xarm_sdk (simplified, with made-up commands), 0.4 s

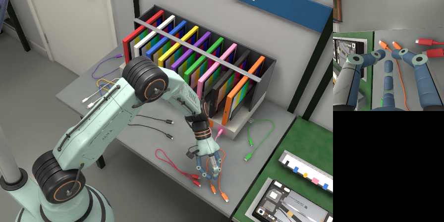R 380 -301 66, -37 -61 -70, 39 58 -72, 15, tips 0 -15 146, 13 8 147, -13 8 147. Base. Camera -185 -526 1205, 48 38 -79, 61 -79 -1
arm.set_servo_cartesian([380.4, -301.4, 65.8, -134.2, 1.3, 147.4])
arm.set_gripper_position(87)
arm.move_thumb(0.0, -15.2, 146.5)
arm.move_index(13.1, 7.7, 146.6)
arm.move_middle(-13.1, 8.0, 146.9)
base.move(0.0, 0.0, 0.0)

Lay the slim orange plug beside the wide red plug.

arm.set_servo_cartesian([381.2, -289.0, 40.1, -133.2, 0.6, 143.4])
arm.move_thumb(0.0, -15.6, 146.8)
arm.move_index(13.1, 7.8, 146.6)
arm.move_middle(-13.0, 7.7, 146.9)
